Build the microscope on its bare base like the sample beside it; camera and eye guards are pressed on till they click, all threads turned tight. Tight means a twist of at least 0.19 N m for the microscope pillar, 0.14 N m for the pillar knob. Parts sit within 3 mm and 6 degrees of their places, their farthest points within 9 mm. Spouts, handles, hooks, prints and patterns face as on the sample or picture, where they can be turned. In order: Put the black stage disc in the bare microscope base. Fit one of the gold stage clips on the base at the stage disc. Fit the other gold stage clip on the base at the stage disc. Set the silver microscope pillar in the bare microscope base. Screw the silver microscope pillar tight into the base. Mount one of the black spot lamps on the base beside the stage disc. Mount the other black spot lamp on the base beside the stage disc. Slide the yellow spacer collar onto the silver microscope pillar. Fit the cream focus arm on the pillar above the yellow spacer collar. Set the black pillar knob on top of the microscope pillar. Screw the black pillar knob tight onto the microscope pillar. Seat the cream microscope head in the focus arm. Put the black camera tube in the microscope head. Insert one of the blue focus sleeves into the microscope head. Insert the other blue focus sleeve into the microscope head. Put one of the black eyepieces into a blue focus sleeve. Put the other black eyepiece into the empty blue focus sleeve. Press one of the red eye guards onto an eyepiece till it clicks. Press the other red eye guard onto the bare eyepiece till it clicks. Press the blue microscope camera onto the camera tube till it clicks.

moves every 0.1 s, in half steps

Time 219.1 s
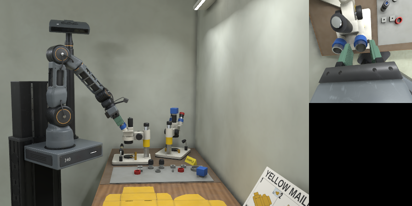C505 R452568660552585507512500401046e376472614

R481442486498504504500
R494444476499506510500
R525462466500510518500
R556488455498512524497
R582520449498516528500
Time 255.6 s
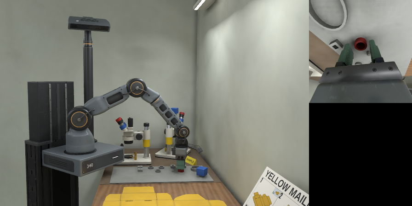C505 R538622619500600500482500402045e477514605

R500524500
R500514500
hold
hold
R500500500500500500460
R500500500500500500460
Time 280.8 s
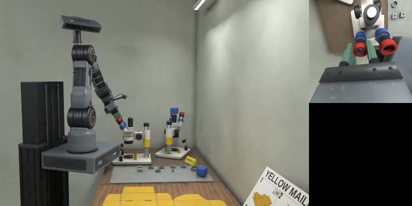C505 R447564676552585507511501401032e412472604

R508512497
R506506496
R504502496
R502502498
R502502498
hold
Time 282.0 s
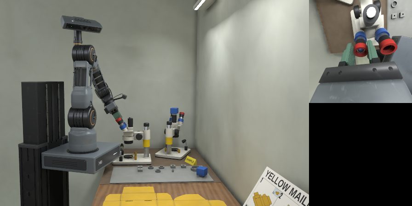C505 R447564675551586507511501401039e412472603

hold
R502500498
hold
hold
hold
R490482499
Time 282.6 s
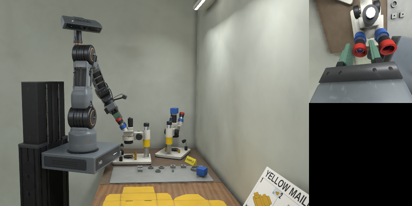C505 R447564675551586507511501401042e412472603

R480466498
R474452496
R475450492500502500500
R492456481498504502500
R517464466499508506500
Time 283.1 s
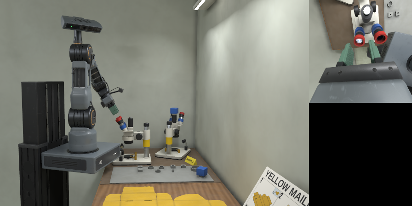C505 R443553673551586506510501400042e411472594

R552482451499514510500
R579500439499518512514
R597514432499518514500
R601522431501518514500
R605528433501518512500
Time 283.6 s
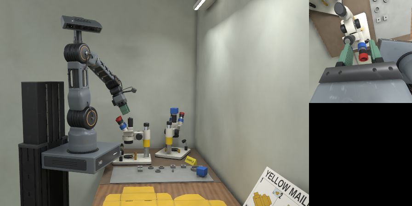C505 R463553657541591499495501400049e408472589

R607534435501518512500
R609536435501518512500
R611538434501518512500
R611542434501518512500
R611544434501518512500
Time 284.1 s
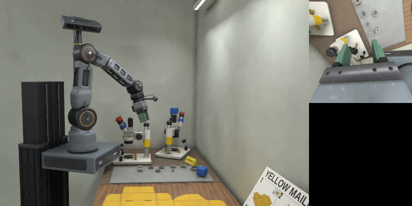C505 R488561642531595495481501402056e417472600

R611546436503518512500
R609548437503518512500
R609550439503518512500
R609552439503516512500
R609554439505516512500
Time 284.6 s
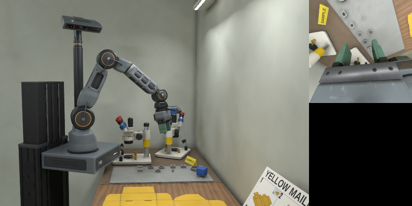C505 R520575623517598494464500407056e443479605

R607558441505516510500
R608562443505518510500
R606564443505516510500
R602568443505516510500
R598576446505516510500
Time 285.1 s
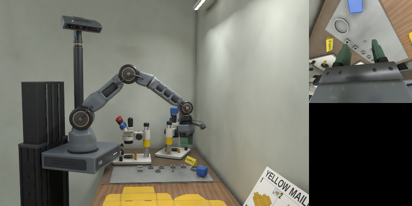C505 R547590608506600497450500413056e470499601

R587582455505514508500
R571584464504510506500
R546574476502506502500
R525560488502504500500
R510538497500502500500
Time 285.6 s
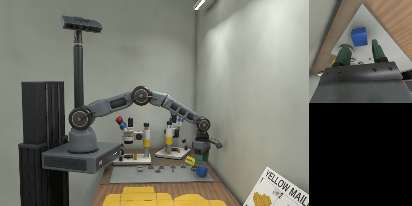C505 R562608599501600500443500418056e485524597

R504520500
R500508500
hold
hold
hold
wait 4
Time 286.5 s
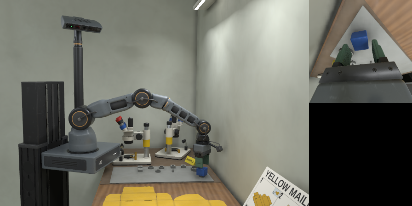C505 R563612599501600500443500418056e486526597

R500516500
R502534502
R502542502
R502536500
R498524500
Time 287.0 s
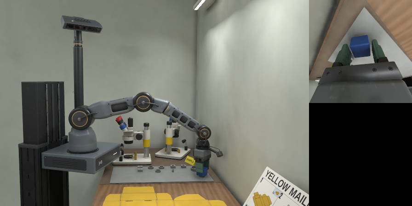C505 R563618599501600500443500418056e487531597

R500514500
R500506500
hold
R500500500500502500460
R500500500500502500460
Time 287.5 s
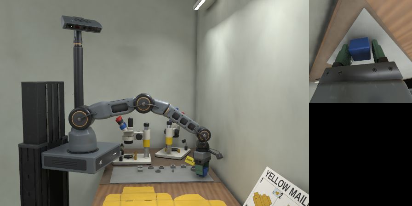C505 R563621599501600500442500418056e488532597

R500500500500500500460
hold
hold
R500500500500500500460
R500500500500500500490
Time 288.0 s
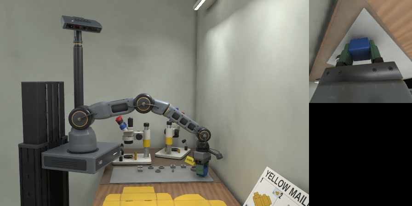C505 R563621599501600500442500418044e488532597

R500500500500500500490
R500500500500500500490
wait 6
R498480500
R494458502
R481430514500496500500
R466414525500492500500
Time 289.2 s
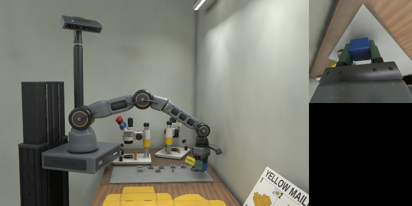C505 R562613600501600500443500418044e485525598

R447404539500488500500
R430406546500486500500
R420410553500484500500
R416414557500484500500
R413420560500482502500
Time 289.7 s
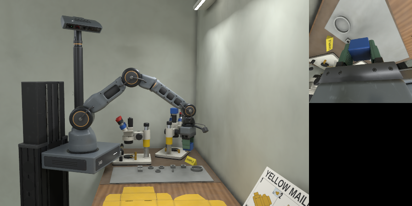C505 R544590613503600500454501411044e469498603

R411424560500482502500
R411426562500482502500
R409428564500482500500
R407430564500480500500
R405432564500480500500
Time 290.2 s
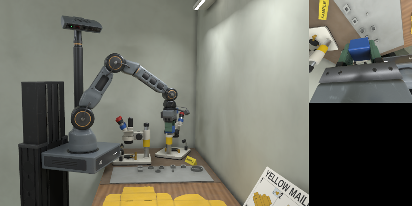C505 R521570629503600500470501405044e447481606

R405436564500480502500
R403438566500480502500
R403440568500480502500
R403442568500480500500
R403446568500480500500
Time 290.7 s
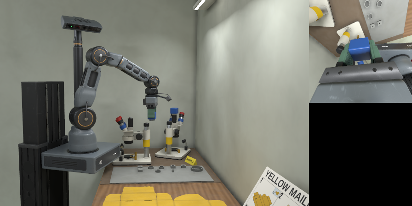C505 R498556645503600500485501401044e427474605

R399450569500480500500
R400460571500480500500
R402472570500480502500
R415492561500482502500
R432512548500484502500
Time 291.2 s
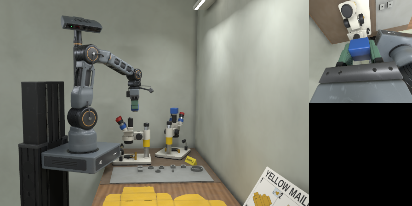C505 R470546664504600500505500400044e416472602

R458530530
R481540516500496500500
R495532506
R498518502
R500506500
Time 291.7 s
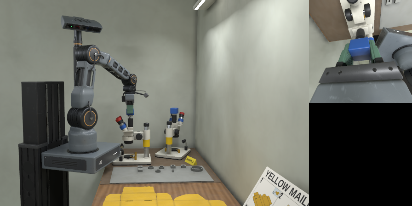C505 R464553669503600500509500400044e417472604

hold
hold
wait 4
R500502500
R500504498
R500510498
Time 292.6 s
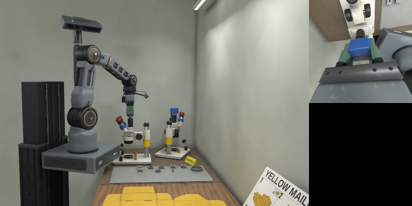C505 R465554669503600501509500400044e417472604

R500516498
R500514500
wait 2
R500508500
R500514500
R502518500
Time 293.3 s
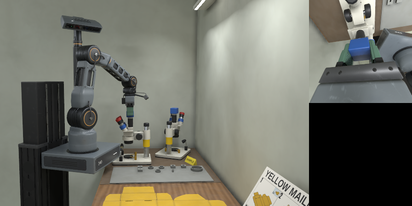C505 R465556669504600501509501400044e418473605

R502524500
R502528500
R502532500
R502534500
R502536500500500500500
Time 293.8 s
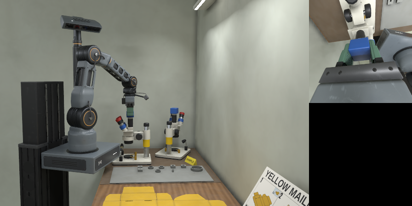C505 R465557669503600501509501400044e418473605

hold
hold
R500530500
R500522498
R500518498
R500512498
hold
R500510500
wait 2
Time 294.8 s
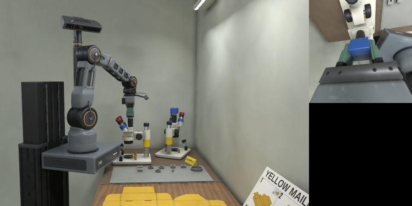C505 R465557669503600501509501400044e418473605

R500506498
R500502498500498500510
hold
hold
hold
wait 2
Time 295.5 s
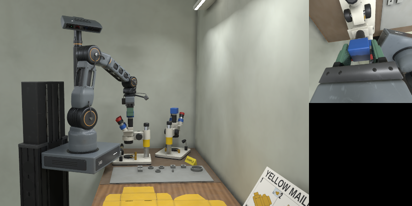C505 R465557669503600501510501400054e418473605

R500482500
R500464500
R498452500
R496450500
R484452503
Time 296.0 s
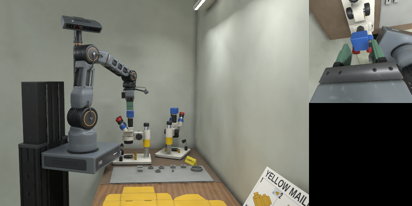C505 R464546669503600501510501400054e416472602

R465458509
R437468517
R422476523
R445488515
R478496504
